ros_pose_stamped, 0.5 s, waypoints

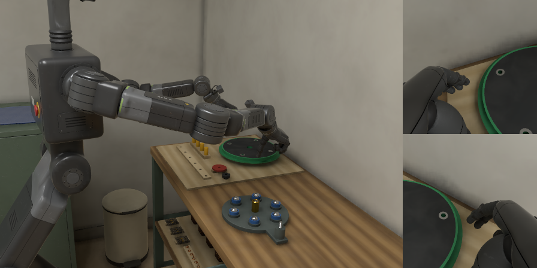R 673 -181 71, 2 33 -95, 100 -3 1, 80, tips 15 -1 125, 24 94 125, 6 94 125, -10 40 66, -21 39 59. L 669 75 75, 1 -33 -94, -100 -3 1, 96, tips 15 12 123, 21 -106 124, 4 -106 125, -13 -107 122, -28 -104 102. Base. Camera -252 -1316 668, 46 82 -35, 88 -48 3
right_pose: {position: {x: 0.6731, y: -0.1808, z: 0.0706}, orientation: {x: -0.708, y: -0.686, z: -0.121, w: 0.113}}
right_gripper: {position: 0.0797}
right_thumb: {thumb_x: 0.0148, thumb_y: -0.0005, thumb_z: 0.1246}
right_index: {index_x: 0.0238, index_y: 0.0943, index_z: 0.1255}
right_middle: {middle_x: 0.0064, middle_y: 0.0941, middle_z: 0.1253}
right_ring: {ring_x: -0.0096, ring_y: 0.0400, ring_z: 0.0659}
right_little: {little_x: -0.0214, little_y: 0.0388, little_z: 0.0593}
left_pose: {position: {x: 0.6695, y: 0.0752, z: 0.0750}, orientation: {x: 0.709, y: -0.685, z: 0.117, w: 0.117}}
left_gripper: {position: 0.0960}
left_thumb: {thumb_x: 0.0150, thumb_y: 0.0120, thumb_z: 0.1231}
left_index: {index_x: 0.0211, index_y: -0.1057, index_z: 0.1242}
left_middle: {middle_x: 0.0040, middle_y: -0.1062, middle_z: 0.1253}
left_ring: {ring_x: -0.0125, ring_y: -0.1069, ring_z: 0.1215}
left_little: {little_x: -0.0281, little_y: -0.1044, little_z: 0.1022}
base: {forward: 0.0000, left: 0.0000, turn_left: 0.000}

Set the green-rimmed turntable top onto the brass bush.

right_pose: {position: {x: 0.6729, y: -0.1806, z: 0.0709}, orientation: {x: -0.709, y: -0.686, z: -0.121, w: 0.113}}
right_thumb: {thumb_x: 0.0148, thumb_y: -0.0004, thumb_z: 0.1246}
right_index: {index_x: 0.0237, index_y: 0.0945, index_z: 0.1255}
right_ring: {ring_x: -0.0096, ring_y: 0.0399, ring_z: 0.0658}
right_little: {little_x: -0.0207, little_y: 0.0388, little_z: 0.0588}
left_pose: {position: {x: 0.6742, y: 0.0714, z: 0.0683}, orientation: {x: 0.702, y: -0.690, z: 0.123, w: 0.124}}
base: {forward: 0.0000, left: 0.0002, turn_left: 0.000}
